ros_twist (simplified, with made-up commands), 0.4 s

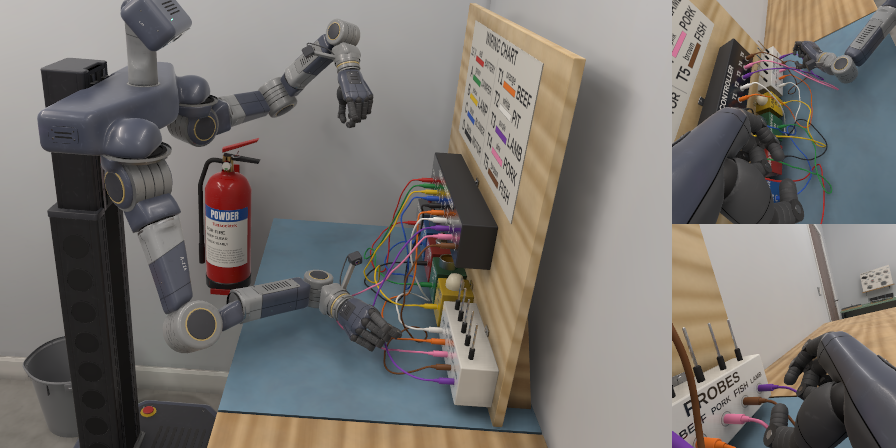R 617 -291 81, 88 -30 -36, -9 -86 50, 11, tips 18 28 107, 18 66 108, 6 44 74, -10 40 66, -21 39 59. L 475 212 360, -2 3 -100, -39 92 3, 10, tips 18 -29 106, 18 -65 108, 6 -43 74, -10 -40 66, -21 -39 60. Base. Camera 479 -1325 786, -1 91 -41, 100 4 7

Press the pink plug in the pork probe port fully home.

right_twist: {linear: {x: 0.097, y: -0.023, z: -0.065}, angular: {x: 0.01, y: 0.01, z: -0.01}}
right_gripper: {position: 0.011}
right_thumb: {thumb_x: 0.000, thumb_y: 0.000, thumb_z: 0.000}
right_index: {index_x: 0.000, index_y: 0.000, index_z: 0.000}
right_middle: {middle_x: 0.000, middle_y: 0.000, middle_z: 0.000}
right_ring: {ring_x: 0.000, ring_y: 0.000, ring_z: 0.000}
right_little: {little_x: 0.000, little_y: 0.000, little_z: 0.000}
left_twist: {linear: {x: -0.001, y: 0.000, z: 0.000}, angular: {x: 0.00, y: 0.00, z: 0.00}}
left_gripper: {position: 0.010}
left_thumb: {thumb_x: 0.000, thumb_y: 0.000, thumb_z: 0.000}
left_index: {index_x: 0.000, index_y: 0.000, index_z: 0.000}
left_middle: {middle_x: 0.000, middle_y: 0.000, middle_z: 0.000}
left_ring: {ring_x: 0.000, ring_y: 0.000, ring_z: 0.000}
left_little: {little_x: 0.000, little_y: 0.000, little_z: 0.000}
cmd_vel: {linear: {x: 0.000, y: 0.000}, angular: {z: 0.000}}
